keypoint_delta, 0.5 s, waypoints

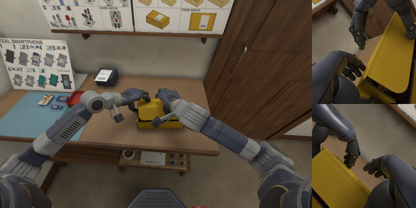R 27 455 371, -14 93 34, -35 -37 86, 94, tips 16 -10 123, 21 99 126, 4 99 125, -13 99 122, -28 99 105. L -68 487 399, 30 92 24, -72 38 -58, 55, tips 16 -14 124, 21 -87 125, 4 -80 125, -12 -79 122, -28 -80 109. Base. Head 0 50. Camera 585, 0 77 64, 100 0 0

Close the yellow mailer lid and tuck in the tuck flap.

R500504511493494515504505486t498510502m500500500r500500500l500500501 L501506499496501500503497505t499502500i500504500m500499500r500500500l500499500 B500500500
